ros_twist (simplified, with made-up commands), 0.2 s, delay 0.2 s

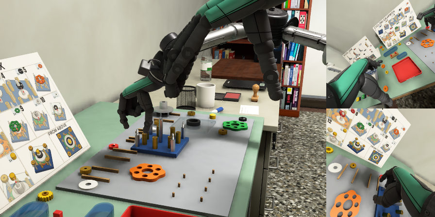R 656 -112 104, 0 -1 -100, 95 -32 0, 28, tips 15 17 124, 15 76 125, 6 44 74, -10 40 66, -21 39 60. L 423 292 307, 0 0 -100, -100 0 0, 96, tips 15 12 123, 21 -106 124, 4 -106 125, -13 -107 122, -28 -104 102. Base. Camera 401 732 408, 21 -94 -28, -98 -22 1

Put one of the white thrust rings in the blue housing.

right_twist: {linear: {x: 0.080, y: 0.203, z: -0.065}, angular: {x: 0.03, y: -0.01, z: 0.18}}
right_gripper: {position: 0.028}
right_thumb: {thumb_x: 0.000, thumb_y: 0.000, thumb_z: 0.000}
right_index: {index_x: 0.000, index_y: 0.000, index_z: 0.000}
right_middle: {middle_x: 0.000, middle_y: 0.000, middle_z: 0.000}
right_ring: {ring_x: 0.000, ring_y: 0.000, ring_z: 0.000}
right_little: {little_x: 0.000, little_y: 0.000, little_z: 0.000}
left_twist: {linear: {x: 0.000, y: 0.000, z: 0.000}, angular: {x: 0.00, y: 0.00, z: 0.00}}
left_gripper: {position: 0.096}
left_thumb: {thumb_x: 0.000, thumb_y: 0.000, thumb_z: 0.000}
left_index: {index_x: 0.000, index_y: 0.000, index_z: 0.000}
left_middle: {middle_x: 0.000, middle_y: 0.000, middle_z: 0.000}
left_ring: {ring_x: 0.000, ring_y: 0.000, ring_z: 0.000}
left_little: {little_x: 0.000, little_y: 0.000, little_z: 0.000}
cmd_vel: {linear: {x: 0.000, y: 0.000}, angular: {z: 0.00}}
